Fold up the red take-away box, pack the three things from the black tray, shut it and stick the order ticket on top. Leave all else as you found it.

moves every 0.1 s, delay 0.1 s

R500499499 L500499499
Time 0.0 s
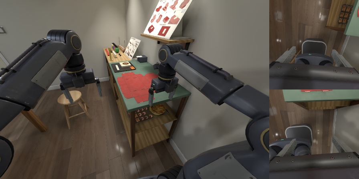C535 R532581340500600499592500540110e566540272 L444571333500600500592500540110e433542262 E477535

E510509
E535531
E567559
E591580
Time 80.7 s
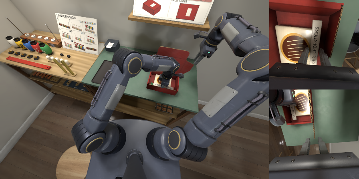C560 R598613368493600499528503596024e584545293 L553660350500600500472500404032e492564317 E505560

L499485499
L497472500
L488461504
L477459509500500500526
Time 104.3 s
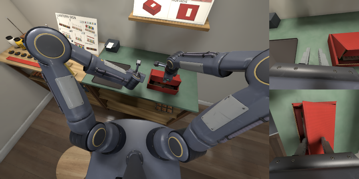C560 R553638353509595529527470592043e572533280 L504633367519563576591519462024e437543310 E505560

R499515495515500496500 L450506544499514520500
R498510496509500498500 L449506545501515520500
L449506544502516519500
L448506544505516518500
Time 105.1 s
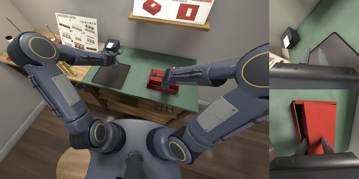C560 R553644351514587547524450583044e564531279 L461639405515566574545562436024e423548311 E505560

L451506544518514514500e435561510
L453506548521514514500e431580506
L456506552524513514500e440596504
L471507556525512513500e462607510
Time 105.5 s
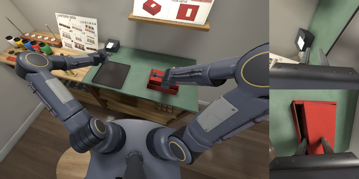C560 R553644351514587547524451583044e564531279 L440643425520550584515583447024e400572315 E505560

Re498500502 L485507556524509512500e488607515
L494507539516505509500
L498503516508502504500
hold
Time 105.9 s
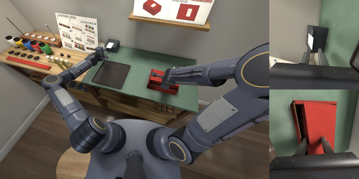C560 R553644351514587547524451584043e564531278 L431648446525528593494596473024e392610320 E505560

hold
hold
hold
hold
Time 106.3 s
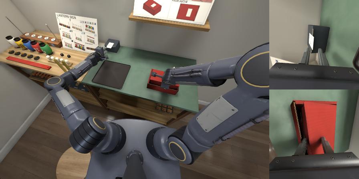C560 R553644351514587547525451583043e564531279 L431647447526526593493597475024e392612320 E505560

L503498499
hold
hold
hold
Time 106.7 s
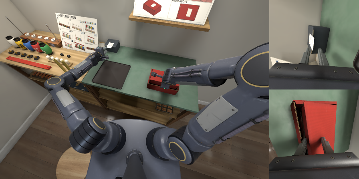C560 R553644351514587547524451583043e564531279 L432647447526526593493597475024e392612320 E505560

R502501497492500502504e515505505 L506499507
R502502495483500505500 L511499515
R502503493478499507516 L514499519500500500492
R499505491476499507500 L512499517
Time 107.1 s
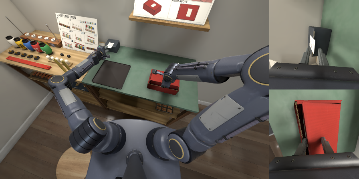C560 R553644350510594533526465590044e569533280 L435647451526526593493597475024e395612323 E505560

R498507490475500507521 L509498513500500500476
R497507492477500507500 L505498507
R498507494480500507500 L502497501
R499508496484500505500 L501494499
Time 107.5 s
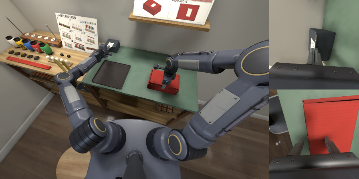C560 R552647347500600501528499596065e574538288 L438647456526526593493597475000e401612328 E505560

R500507497488500503500 L501488499499500500500
L502482498497500501500
R501498498498500501500 L499477493494500502500
R502488499 L493475485492500502500e514436497
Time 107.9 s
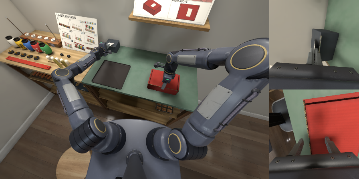C560 R552648346497599487527513595065e576542295 L438642455526529592492596472000e402605328 E505560

R508478503500500500465 L488477482492500502500
R521471507502500499500 L491487488
R533470509504500499500
R540472511505500499500 L501501499
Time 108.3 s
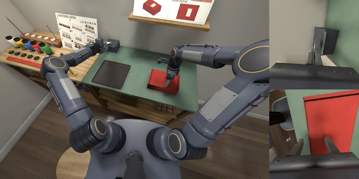C560 R558639349497599489527512595065e577540291 L434635451525537589491593464000e406583326 E505560

R542479510505500498500
R546489508505500498500
R548499507504500498500
R548506506504500499500
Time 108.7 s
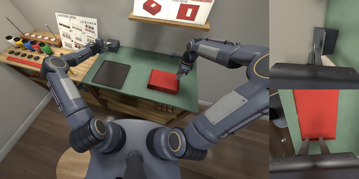C560 R576632353499600496528504596030e581539285 L434635451525537589490593464000e407583327 E505560

R541508504504500499500
R524505502
hold
hold
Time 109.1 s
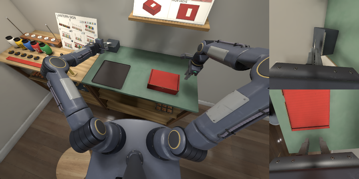C560 R589634355499600500528500596030e585540284 L434635451525537589490593464000e406583326 E505560

hold
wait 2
L499500498
hold
hold
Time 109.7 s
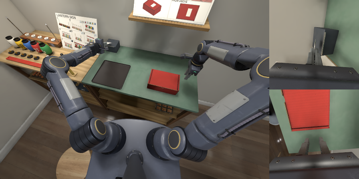C560 R589634355500600500528500596030e585540284 L434635450525537589490593464000e406583326 E505560

L500499498
hold
L500498497
L506497481499499500500
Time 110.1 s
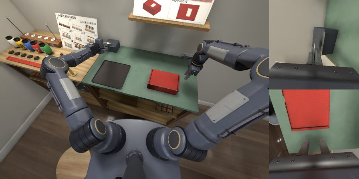C560 R589634355500600500528500596030e585540284 L434635450525537589490593464000e406583326 E505560

L513495460498499501500
R500499498 L518493447498500501500
L523493446498501501500
L530495451498501501500e484493480
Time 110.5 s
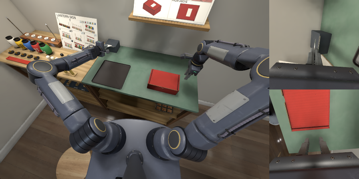C560 R589634355500600500528500596030e585540284 L439634436524539589490592462000e395582317 E505560

L537496456497501501500e494492489
L543498461497500500500e501494497
L546499464497500500500e506496504
L548499466e511496510
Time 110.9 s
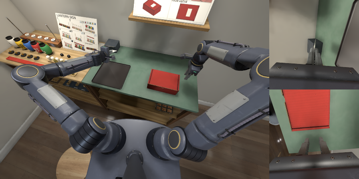C560 R589634355500600500528500596030e585540284 L453632418524543587489590458000e391580311 E505560

L549499467498500501500e515496514
L549500468497500501500e518497517
L548500468497501501500
L548500468497501500500
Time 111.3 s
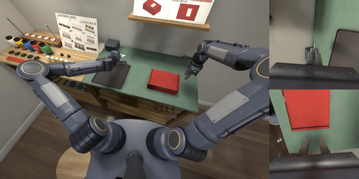C560 R589634355500600500528500596030e585540284 L473632404523546586488589456000e396578316 E505560

L548499468497500500500
L549499468497500501500
L549499467e537501524
L547500468498500501500e539503523
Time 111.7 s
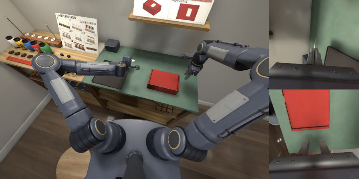C560 R589634355500600500528500596030e585540284 L494632391524550583487587452000e409576325 E505560

L549500467497500501500e544502522
L549499468e548502520
L547499468498500500500
L547500468497500500500
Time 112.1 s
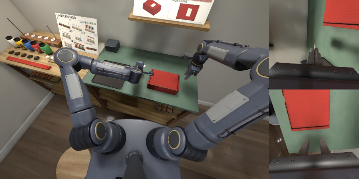C560 R589634355500600500528500596030e585540284 L515632377523553582486585449000e427577334 E505560

L549500469497500501500e553503510
L549502472497501501500e554506506
R498499500500500500484 L550504473e556508503
R487502506 L552507477498500500500e557510499
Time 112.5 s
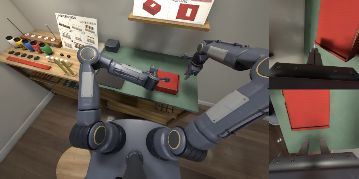C560 R589635355500600500528500596030e585540284 L535633365523556579485583446000e450578338 E505560

R474506514 L551510482498500500500e555513496
R465509519 L535513489498500500500e537513497
R463509520 L513514496e516511500
R461510517 L500515497503501499500e505510502
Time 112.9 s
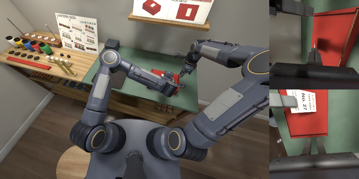C560 R580637360500600500528500596014e582542290 L555637357522559578484581443000e471583337 E505560

R462511514 L497516494507501498500
R463514510 L498514492509500497500
R464516506 L498511494509500497500
R473518501 L498507497506500498500
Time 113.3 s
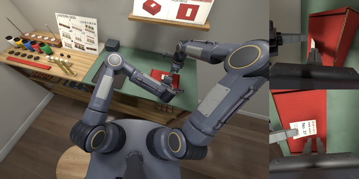C560 R565642366500600500528500596014e577545299 L555644355524552582486586450000e474587337 E505560

R488518498
R497514497
R500507498 L499499499500500500510
R500505498 L499499499500500500509
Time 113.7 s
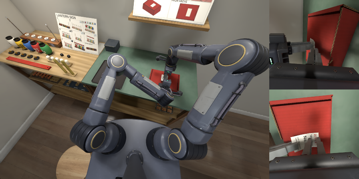C560 R558649367500600500528500596014e574547303 L555646355524547585487588455000e476588337 E505560

hold
hold
hold
hold
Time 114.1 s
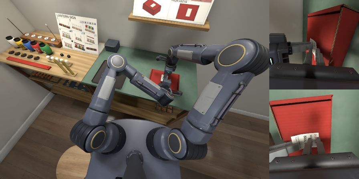C560 R558649367500600500528500596014e574547303 L555646355524547585487588455008e476588338 E505560

R500505498500500500500 L499499498
L497496492
L494491483500500500522
L482484481e491490500
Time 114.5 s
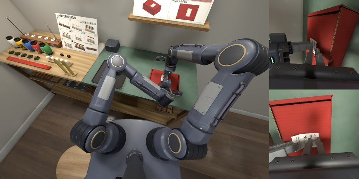C560 R558649367500600501528499596014e574547303 L555645354524547585487588455008e476588337 E505560

R500504498 L468479485e476485502
R499499496 L458478499497500501500e457481504
R498492492 L456481512493500502500e445481503
R495491482 L457483522491499503500e438483501
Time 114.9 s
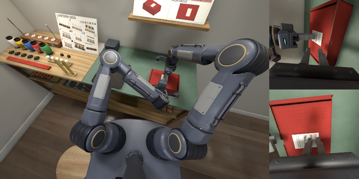C560 R558649366500600501528499596014e574547302 L543638348525549584487587453030e467582338 E505560

R492495472 L459485526491499503500e438486497
R493505476 L462486528491500503500e441488492
R496510488 L461486530490500503500e443490488
R499509497 L462487530490500503500e449492486
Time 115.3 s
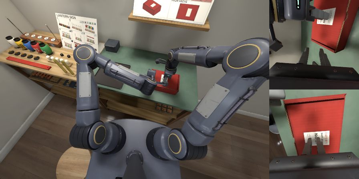C560 R556648358500600500528500596014e575543297 L526631359522560577483580442030e441575336 E505560

L463487529491500502500e455495485
R500496499 L474491520494500501500
R501486499499500500526 L489497508
R505470498500500500500
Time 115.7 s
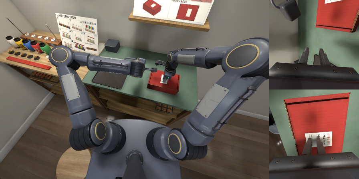C560 R556649357500600500528500596014e575543297 L512627371520570568481571432030e423573331 E505560

R512457495
R521456491
R529461487 L500499499
R536472482
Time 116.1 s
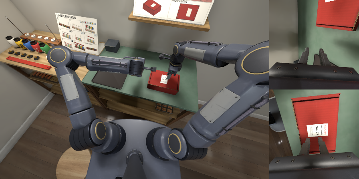C560 R561634355500600500528500596032e577538287 L512627371520571568481571432030e423573330 E505560

R542480479
R544485478
R545486477
R544487477
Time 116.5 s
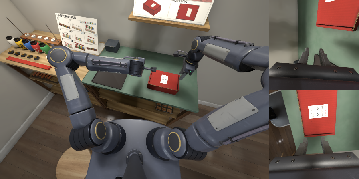C560 R577624348500600500528500596040e581535275 L512627371520571568481571432030e423573330 E505560

R543487478
R530491484
R513496493
hold
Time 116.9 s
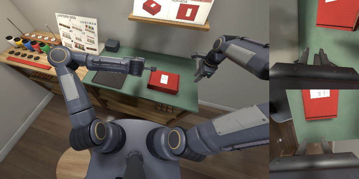C560 R594620339499600500528500596040e583533266 L512627371520571568481571432030e423573331 E505560

hold
hold
hold
hold
L499500500
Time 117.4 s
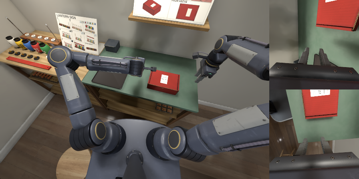C560 R595620339500600500528500596040e583534266 L512627371520571568481571432030e423573330 E505560

hold
hold
L499499499
hold
hold
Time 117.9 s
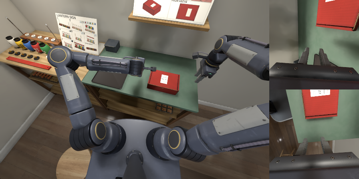C560 R595620339500600500528500596040e583534266 L511627371520571568481571432030e422573330 E505560

hold
hold
hold
hold
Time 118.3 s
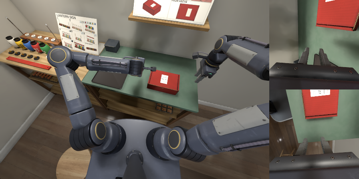C560 R595620339500600500528500596040e583534266 L511627371520571568481571432030e422573330 E505560

done
